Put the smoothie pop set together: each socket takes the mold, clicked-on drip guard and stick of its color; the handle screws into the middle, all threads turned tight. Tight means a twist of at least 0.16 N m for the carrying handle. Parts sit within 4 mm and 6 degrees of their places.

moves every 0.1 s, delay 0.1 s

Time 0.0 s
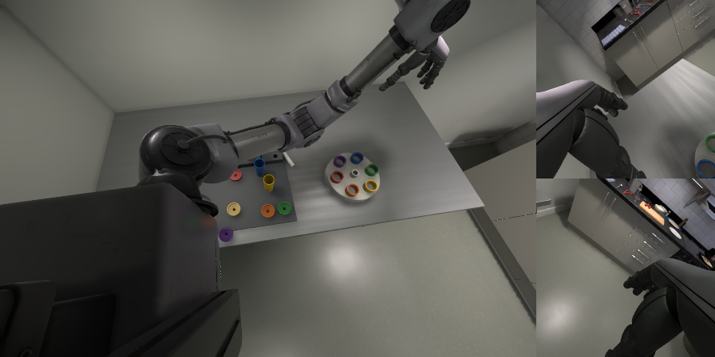C566 R596596153500600500599500515096t515488623i526605624m505606625r484606622l460602603e505524105 L591584357500600500401500485096t515512623i526395624m505394625r484394622l460398603e525601335 E581566

hold
B501496500
B503487500
B505481500
B505483500
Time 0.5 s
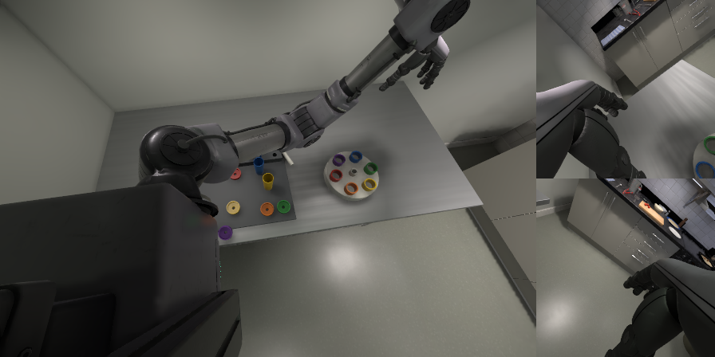C566 R593594149500600500599500513096t515488623i526605624m505606625r484606622l460602603e500522103 L592582353500600500401500487096t515512623i526395624m505394625r484394622l460398603e525599333 E581566

B502492502
B500496510
B499494521
B498489533
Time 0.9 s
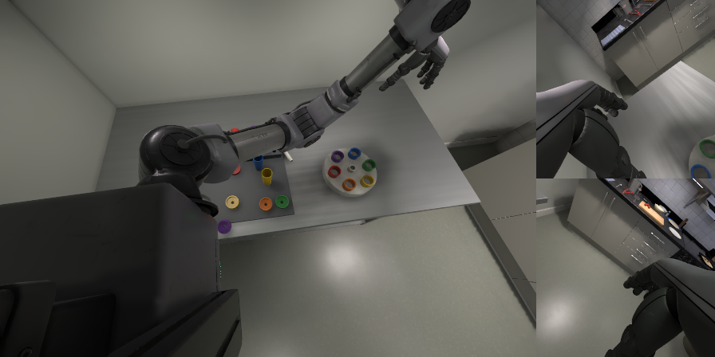C566 R598598154500600500599500516096t515488623i526605624m505606625r484606622l460602603e507526105 L592586359500600500401500484096t515512623i526395624m505394625r484394622l460398603e526602335 E581566

B498484545
B499480555
B499477563
B499475569
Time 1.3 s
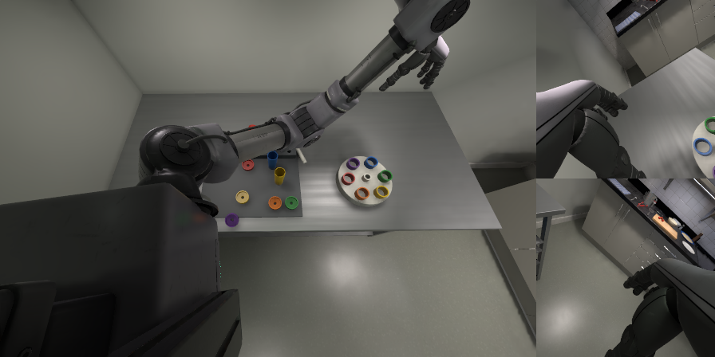C566 R600599155500600500598500519096t515488623i526605624m505606625r484606622l460602603e512527104 L587587359500600500402500481096t515512623i526395624m505394625r484394622l460398603e521604334 E581566

B498474574
B498473577
B499472579
B499473576
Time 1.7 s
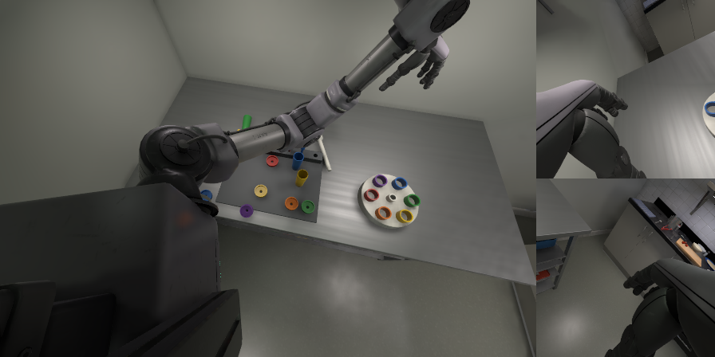C567 R599597156500600500598500519096t515488623i526605624m505606625r484606622l460602603e511524104 L586585360500600500402500481096t515512623i526395624m505394625r484394622l460398603e520602335 E581566

B499474572
B499475568
B499477563
B499480556
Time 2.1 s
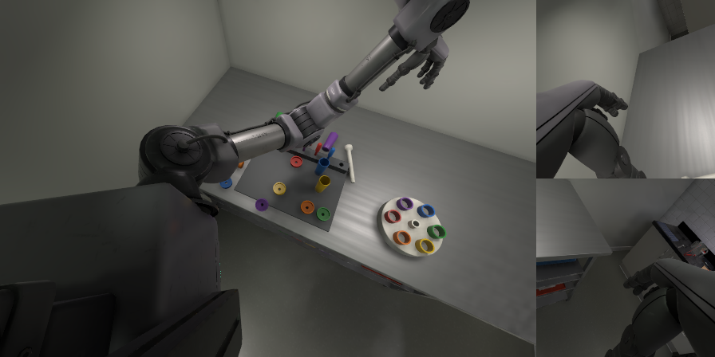C566 R601598156500600500598500519096t515488623i526605624m505606625r484606622l460602603e512526104 L587586360500600500402500481096t515512623i526395624m505394625r484394622l460398603e522603335 E581566

B499484545
B499488534
B499492523
B499497512
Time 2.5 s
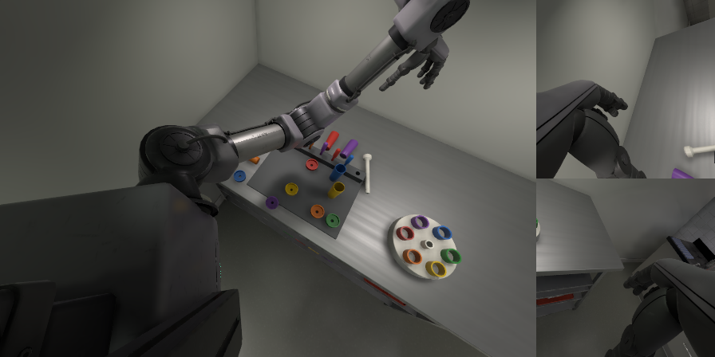C565 R596598154500600500599500516096t515488623i526605624m505606625r484606622l460602603e506526105 L589586359500600500401500484096t515512623i526395624m505394625r484394622l460398603e523603336 E581566

hold
hold
hold
hold
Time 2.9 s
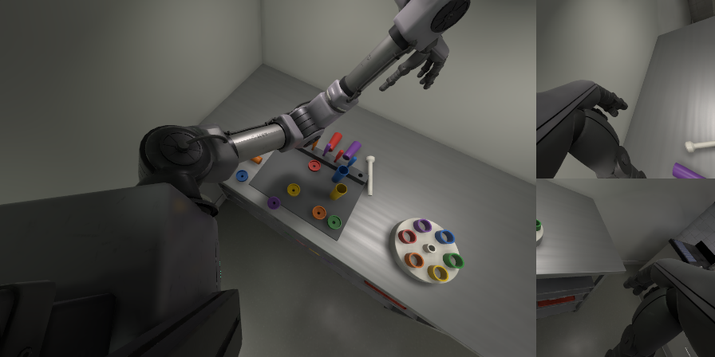C565 R595598153500600500599500515096t515488623i526605624m505606625r484606622l460602603e504526105 L591586357500600500401500485096t515512623i526395624m505394625r484394622l460398603e525603335 E581566

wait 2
Lr500504501
Lr502523499l503512505
Lr505557480l509542503
Lr504559455l513562479
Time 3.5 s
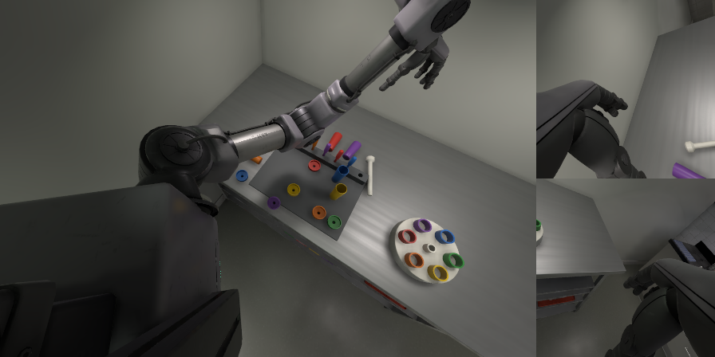C565 R595598153500600500599500515096t515488623i526605624m505606625r484606622l460602603e504526105 L591586357500600500401500485096t515512623i526395624m505394625r486423619l464415609e525603335 E581566

Lr502538450l509548455
Ll504521456
hold
Lr500500494l500500493
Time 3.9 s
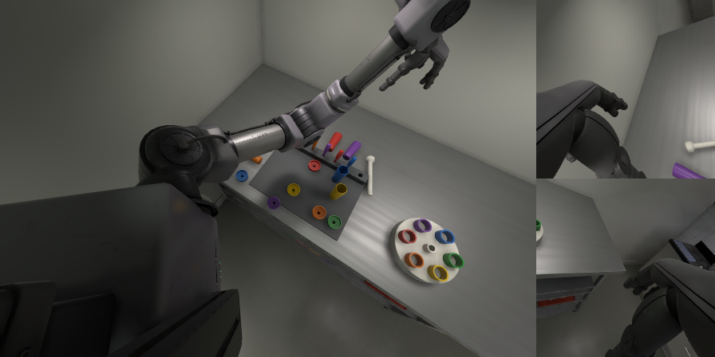C565 R595598153500600500599500515096t515488623i526605624m505606625r484606622l460602603e504526105 L591586357500600500401500485096t515512623i526395624m505394625r489460570l473463562e525603335 E581566

L498502501t500498501i500502501m500502500l500500497
L493508506499502500500t500494501i499505501m500506500
L487516512498504500500t500491501i499509501m500509500
L479526519496506501500t500490501i499510500m500511500
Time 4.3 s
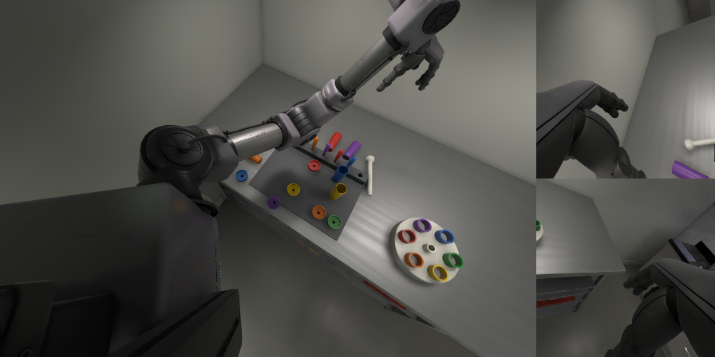C566 R595598153500600500599500515096t515488623i526605624m505606625r484606622l460602603e504526105 L588589360500600499401500488091t515506624i525401626m505399625r489460566l473463560e519605340 E581566

L474534523494508501500t500490500i499510500m500511500
L471537525493510501500t500490500i499510500m500511500
L469539526492511501500t500489500i499510500m500511500
L470538526491511501500t500496500i500501500m500501500
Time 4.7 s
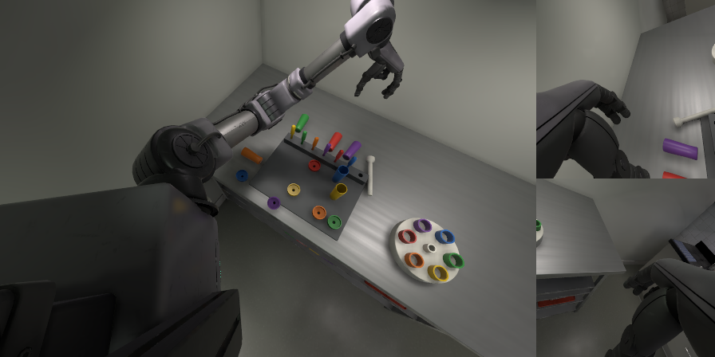C565 R595598153500600500599500515096t515488623i526605624m505606625r484606622l460602603e504526105 L576605370497599490400497502065t515494624i524414626m505413625r489460566l473463559e492605359 E581566

L470538527490512501500t501483499i500507500m500507499r500499498l500500499
L470538527491512501500t500499500i500502500m500502500r500499500l500499500
L470538528491512501500t500498500i500504500m500504500l500500501
L471538527491512501500t499504500r500500501l500500501
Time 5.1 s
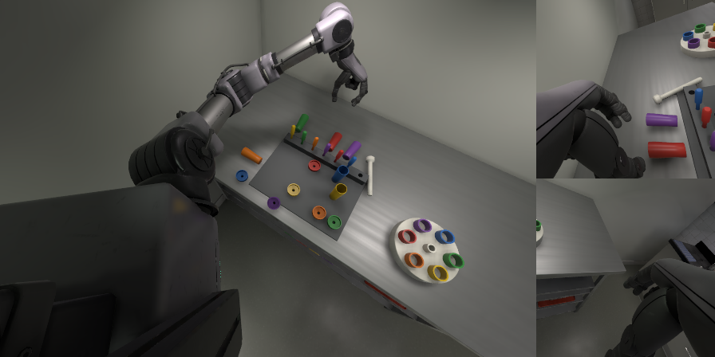C565 R595598153500600500599500515096t515488623i526605624m505606625r484606622l460602603e504526105 L563622381491597477402496521054t515487624i524418626m505418625r489459566l473462559e473597367 E581566

L472538526492512501500
L470539527493512501500
L470538527493511501500
L472537525494510501500
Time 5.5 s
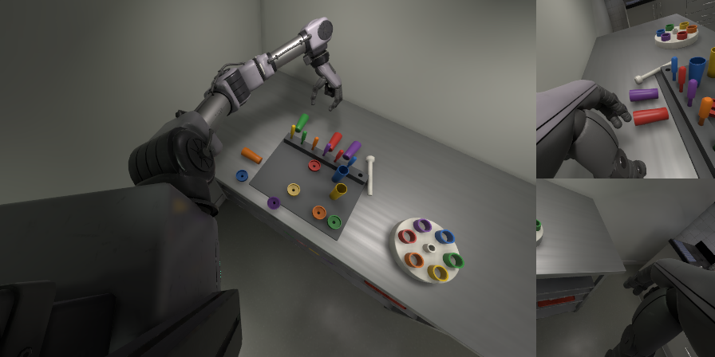C565 R595598153500600500599500515096t515488623i526605624m505606625r484606622l460602603e504526105 L552636391487594469407499536054t515488624i524418626m505418625r489459566l473462560e473598367 E581566

L476534521495508502500
L484527514497505502500
L492517507499503501500
L497509503
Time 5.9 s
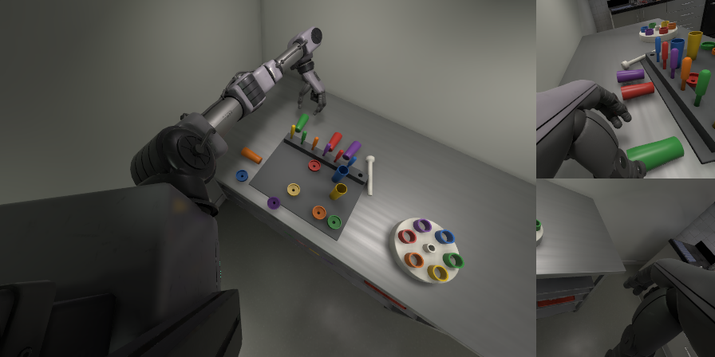C565 R595598153500600500599500515096t515488623i526605624m505606625r484606622l460602603e504526105 L543649398482591463411501545054t515488624i524418626m505418625r489459566l473462560e484600364 E581566

hold
hold
hold
hold
L499507499500501500500
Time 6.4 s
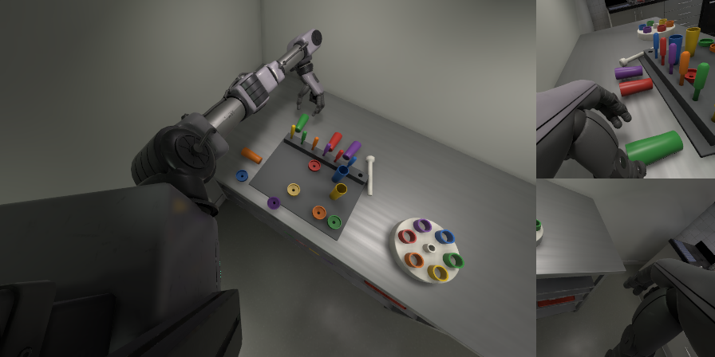C565 R595598153500600500599500515096t515488623i526605624m505606625r484606622l460602603e504526105 L542650399482591464411500546054t515488624i524418626m505418625r489459566l473462560e487600363 E581566

L499514497
L499521496500502500500
L498523496t500498500i500502500m500502500
L499519496500502500500t500495500i500505500m500505500
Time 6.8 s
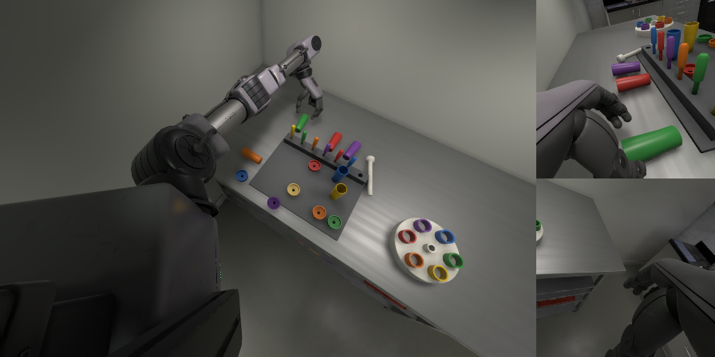C565 R595598153500600500599500515096t515488623i526605624m505606625r484606622l460602603e504526105 L542657398481591464412500548054t515488624i524418626m505418625r489459566l473462560e490601362 E581566

L498514497t500495500
L500507499t500495500i500505500m500505500
Lt500496500i499506500m500505500
Lt500496500i499506500m500505500
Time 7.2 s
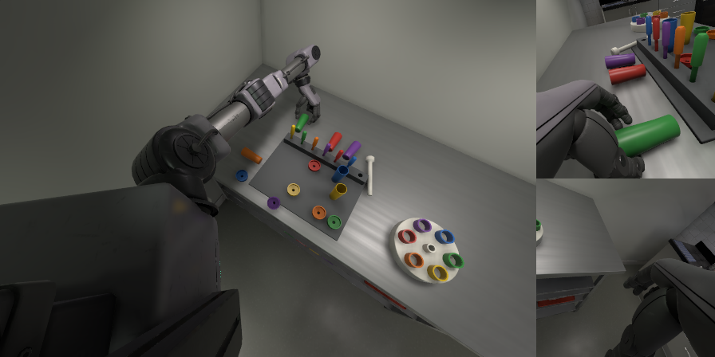C565 R595598153500600500599500515096t515488623i526605624m505606625r484606622l460602603e504526105 L541662397480591464413500549043t515483624i523424626m505424625r489459566l473462560e492602361 E581566

L500500500t500496500i499506500m500505500
Lt500496500i499506500m500505500
Lt500496500i499507499m500505500
Lt500501500i500502499m500505500
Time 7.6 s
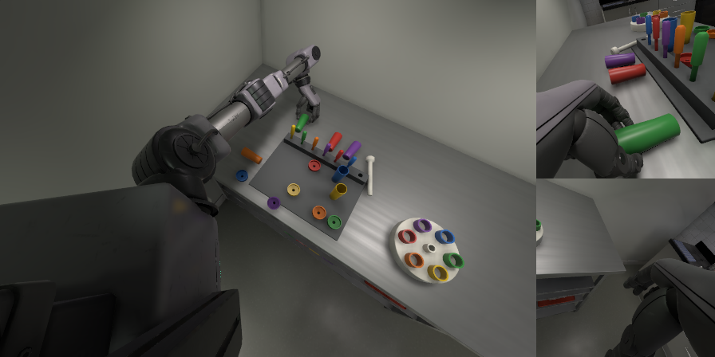C565 R595598153500600500599500515096t515488623i526605624m505606625r484606622l460602603e504526105 L541662397480591464413500549033t515479624i522431626m505430625r489459566l473462560e492602361 E581566

Lt500495499i500503499m500501499l500500499
Lt501487498i500506499m500503499r500500498l500500498
Lt502480495i499509498m500505497r500500497l500500497
L500498500t502480495i499510497m500508497
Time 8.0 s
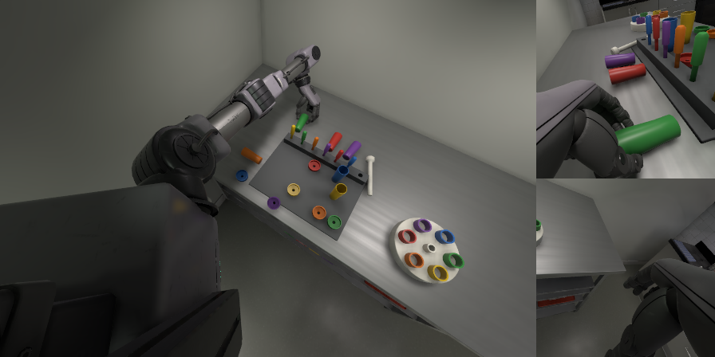C565 R595598153500600500599500515096t515488623i526605624m505606625r484606622l460602603e504526105 L541662397480591464413500549031t515478624i522432626m505431625r489459565l473462558e492602361 E581566

L501490500501500499500i499512497m500509497r500500497l500500498
L503481498501501498500r500500497l500500498
L511473489502504495500l500500498
L522470478502506492500r500500497l500500498
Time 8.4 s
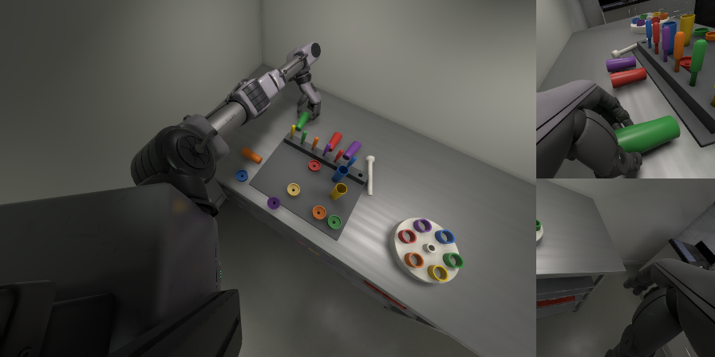C565 R595598153500600500599500515096t515488623i526605624m505606625r484606622l460602603e504526105 L542656396482592466413501550030t515477624i522433626m505432625r489459561l473462556e484603363 E581566

L528475469502507491500
L533481464502508489500t502481495i499511497r500499497l500499498
L537486462502509488500
L537490463503509487500
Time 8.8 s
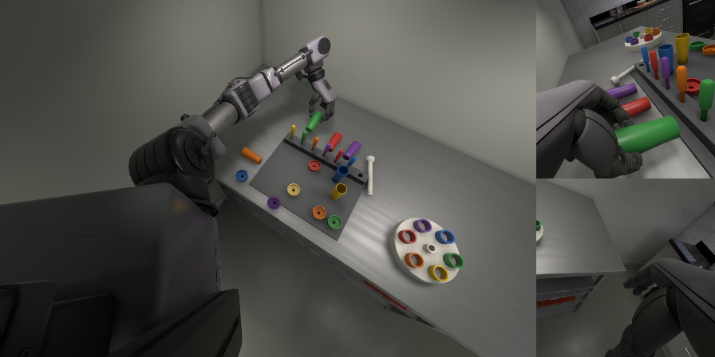C565 R595598153500600500599500515096t515488623i526605624m505606625r484606622l460602603e504526105 L554647384490595471420510559030t515477624i522433626m505432625r488459559l473462554e479605363 E581566

L538491462504510486500r500499498l500499498
L536493463503510487500
L537493463503510486500
L537493462504510485500
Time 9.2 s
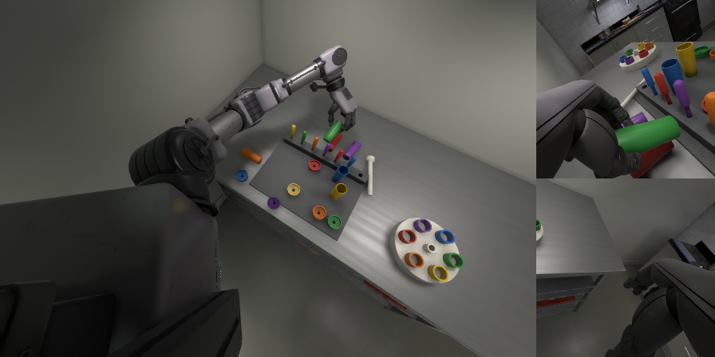C565 R595598153500600500599500515096t515488623i526605624m505606625r484606622l460602603e504526105 L573643366507597477434522572030t515477624i522433626m505432625r488458556l472461551e488613356 E581566

L535494463504510486500
L535494462504511486500
L534494463504511485500
L532494462504511485500
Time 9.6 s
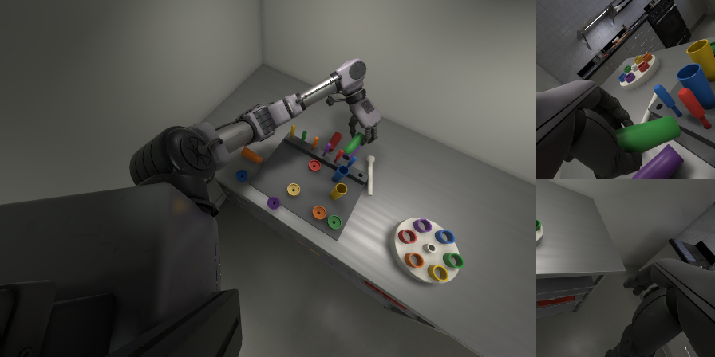C565 R595598153500600500599500515096t515488623i526605624m505606625r484606622l460602603e504526105 L589640350525595481452529583030t515477624i522433626m505432625r488458556l472461551e498619347 E581566

L531494461504511485500
L529494461504511486500
L528494459505511485500
L526495459505510485500
